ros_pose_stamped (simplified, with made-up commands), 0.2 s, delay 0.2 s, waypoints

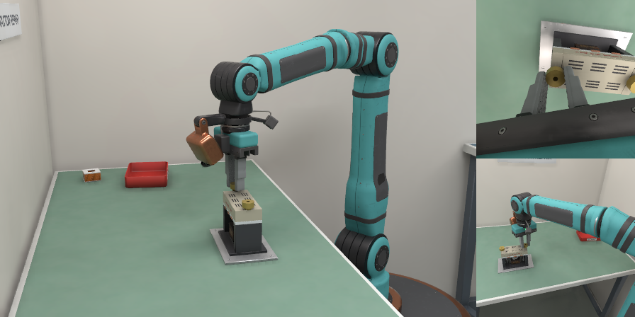R 493 343 984, 0 0 -100, -42 91 0, 24. Camera 650 1530 1359, -13 -96 -26, -99 14 0
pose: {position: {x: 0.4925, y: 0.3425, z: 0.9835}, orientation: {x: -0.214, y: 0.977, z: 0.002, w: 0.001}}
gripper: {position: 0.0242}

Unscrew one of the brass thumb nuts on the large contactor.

pose: {position: {x: 0.4917, y: 0.3415, z: 0.9828}, orientation: {x: -0.685, y: 0.728, z: 0.001, w: 0.000}}
gripper: {position: 0.0000}
